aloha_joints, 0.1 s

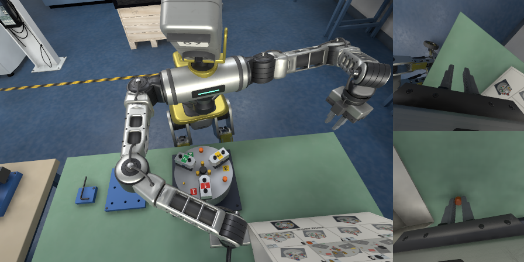R joints 88 14 -98 66 -88 81 63, 532 -59 16, 0 -1 -100, -17 -99 1, 15. L joints 106 94 -81 122 -77 111 -49, 289 400 181, 0 0 -100, 98 18 0, 23. Torso joints 326. Base. Camera 603 -133 757, -58 9 -81, 23 97 -6
[1.842, 1.634, -1.418, 2.134, -1.351, 1.939, -0.849, 0.21, 1.541, 0.236, -1.719, 1.160, -1.540, 1.421, 1.096, 0.14, 0.326, 0.000, 0.000, 0.000]

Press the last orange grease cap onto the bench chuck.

[1.842, 1.634, -1.418, 2.134, -1.351, 1.939, -0.849, 0.21, 1.557, 0.244, -1.711, 1.173, -1.532, 1.437, 1.099, 0.00, 0.326, 0.000, 0.000, 0.000]
